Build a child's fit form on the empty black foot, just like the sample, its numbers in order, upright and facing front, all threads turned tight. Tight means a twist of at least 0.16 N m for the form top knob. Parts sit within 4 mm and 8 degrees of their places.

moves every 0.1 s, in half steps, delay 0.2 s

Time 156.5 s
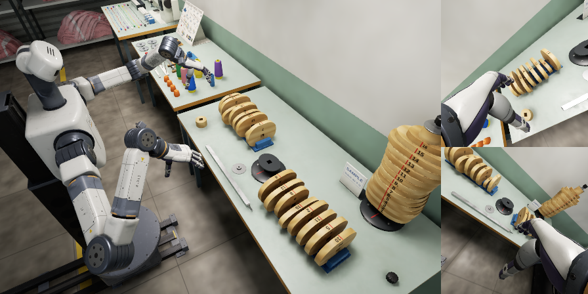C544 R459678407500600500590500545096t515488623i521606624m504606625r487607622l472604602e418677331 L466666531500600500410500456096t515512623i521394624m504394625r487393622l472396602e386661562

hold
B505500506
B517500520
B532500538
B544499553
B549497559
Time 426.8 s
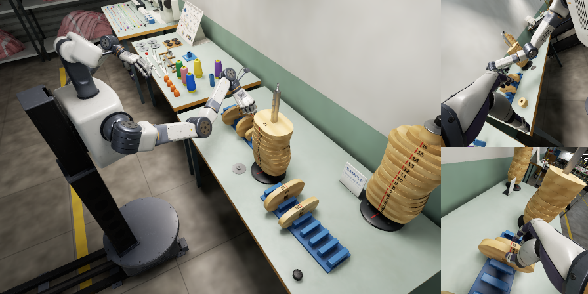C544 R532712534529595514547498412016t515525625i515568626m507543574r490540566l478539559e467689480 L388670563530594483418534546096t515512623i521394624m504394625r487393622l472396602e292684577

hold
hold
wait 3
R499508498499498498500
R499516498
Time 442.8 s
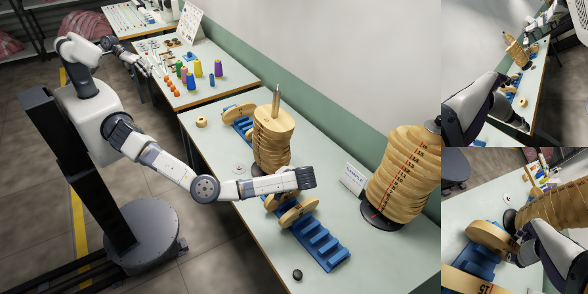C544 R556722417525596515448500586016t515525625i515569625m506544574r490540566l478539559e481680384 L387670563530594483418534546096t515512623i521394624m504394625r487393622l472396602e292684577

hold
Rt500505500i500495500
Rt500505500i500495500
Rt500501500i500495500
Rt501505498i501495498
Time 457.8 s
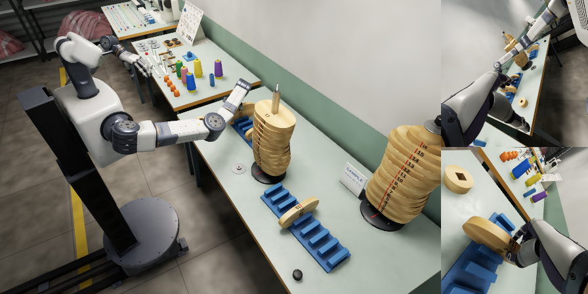C544 R517724564525596514453499588016t515525625i515569625m507543574r490540566l479539559e483679464 L388670563530594483418534546096t515512623i521394624m504394625r487393622l472396602e292684577

hold
Rt500505500i500496500
Rt500505500i500496500
Rt499500500i500496500
Rt500507498i501493498m500500499
Rt501515495i502486495m500500497r500500497l501500498
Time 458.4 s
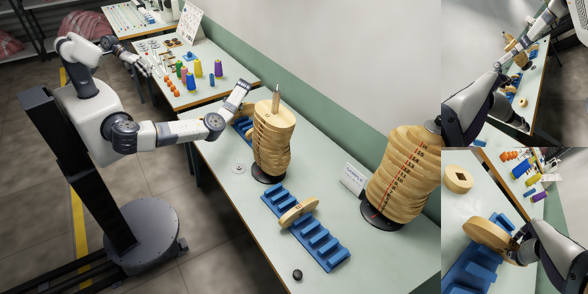C544 R517724564525596514453499588009t515530625i515564626m507543574r490540566l479539559e483679464 L387670563530594483418534546096t515512623i521394624m504394625r487393622l472396602e292684577

Rt502523492i503481493
Rt502521492m500500497r500500497l501500497
Rt502522492i503480493m500500497r500500497
Rt502521493m500500497l501500497
Rm500500497r500500497
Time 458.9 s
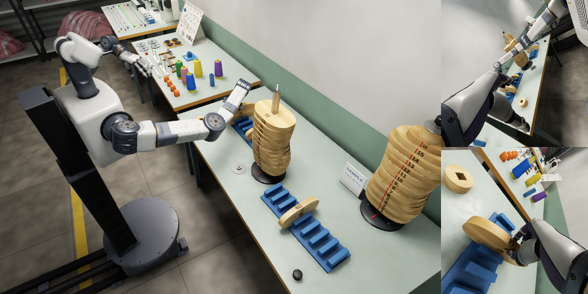C544 R517724564525596514453499589006t515532624i515563625m507544570r490540562l479539556e483679464 L388670563530594483418534546096t515512623i521394624m504394625r487393622l472396602e292684577

R500492500
R500480500m500500497r500501497l500500498
R500464500500498500500
R500450500m500500497l500501498
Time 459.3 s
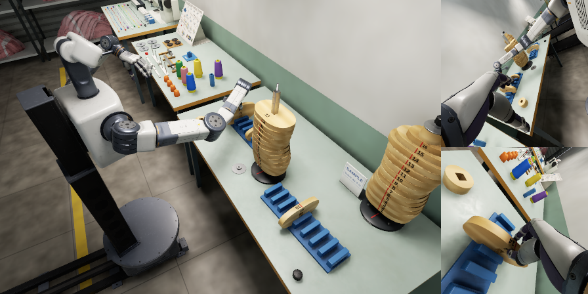C544 R517723564525596514453499588007t515532624i515563625m507544567r490540559l479539554e484679464 L388670563530594483418534546096t515512623i521394624m504394625r487393622l472396602e292684577

R499440498499498498500
R499434496495494493500m500501498r500501499l500501499
R498428487492488489500
R497416475488484484500e515448490
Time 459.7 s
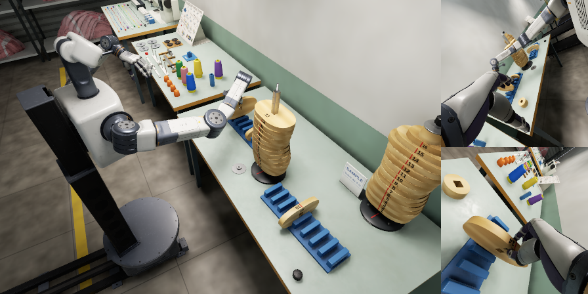C544 R517711563526596513451502587007t515532624i515563625m507544564r490541557l479540552e485673464 L388670563530594483418534546096t515512623i521394624m504394625r487393622l472396602e292684577

R495404459483478480500r499501499l500501499e517438483
R494396443479474478500e517434476
R488394432477472477500
R483398424472472478500
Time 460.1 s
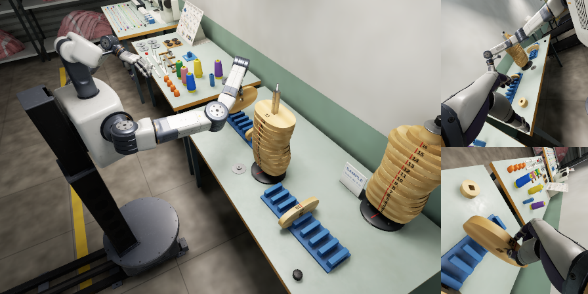C544 R516691555539592507440519577007t515532624i515563625m507545563r490542556l478541551e489661461 L388670563530594483418534546096t515512623i521394624m504394625r487393622l472396602e292684577

R479402419471472476500
R478404415470472475500
R481406411471474474500
R479406409473474473500e505436455
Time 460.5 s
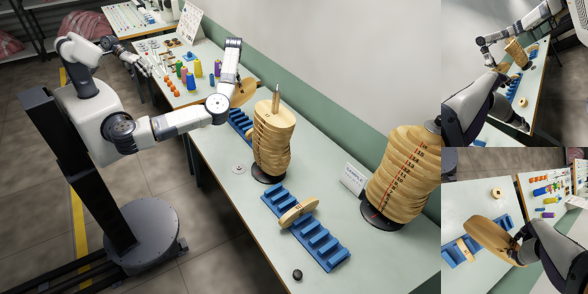C544 R513669537554584499431545557007t516532624i515563625m507545563r490542556l478541551e491648454 L388670563530594483418534546096t515512623i521394624m504394625r487393622l472396602e292684577

R483404407475474471500e500418438
R488404403477474472500e493400424
R494406401479474471500e483396411
R500408400484474470500e474404405
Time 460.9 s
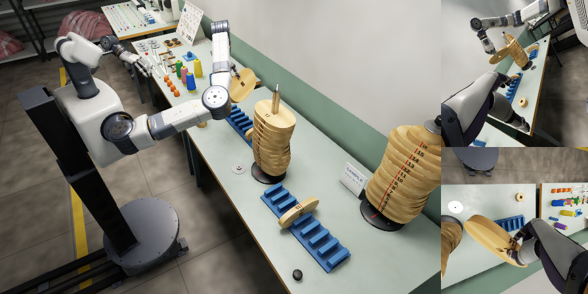C544 R510649517571570498435568534007t516532624i515563625m507545563r490542556l478541551e491631441 L388670563530594483418534546096t515512623i521394624m504394625r487393622l472396602e292684577

R508410401488472469500e474430401
R518414401494470470500e474454398
R528418401498468470500e480480396
R536424403500468468500e485504400
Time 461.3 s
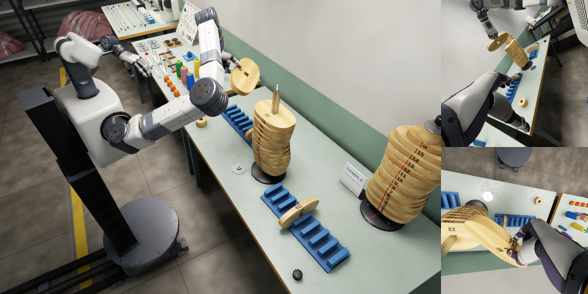C544 R512629496585552509447584515007t516532624i515563625m507545563r490542556l478541551e486616420 L387670563530594483418534546096t515512623i521394624m504394625r487393622l472396602e292684577

R544436410502468469500e490522407
R550448415505466469500e489536409
R553462423505466469500
R558478429505466469500
